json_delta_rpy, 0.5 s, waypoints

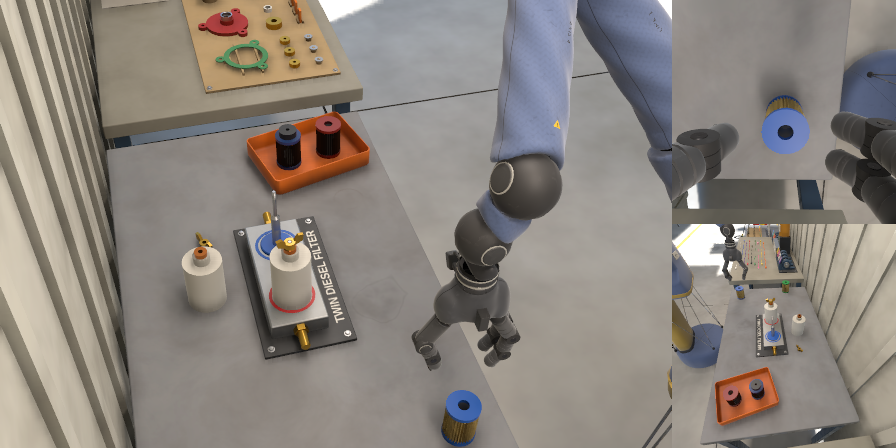R 509 -308 150, -2 -1 -100, -97 25 1, 65, tips 0 -45 177, 15 43 178, -15 43 178. Base. Camera 1035 263 1164, -33 -63 -70, -89 46 1

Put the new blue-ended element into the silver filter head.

{"arm": {"position": {"x": 2.2, "y": 25.7, "z": -46.8}, "rotation": {"roll": 0.9, "pitch": -0.4, "yaw": 1.5}, "thumb": {"thumb_x": 0.0, "thumb_y": -0.8, "thumb_z": 0.0}, "index": {"index_x": 0.0, "index_y": 0.6, "index_z": 0.0}, "middle": {"middle_x": 0.0, "middle_y": 0.3, "middle_z": 0.0}}}
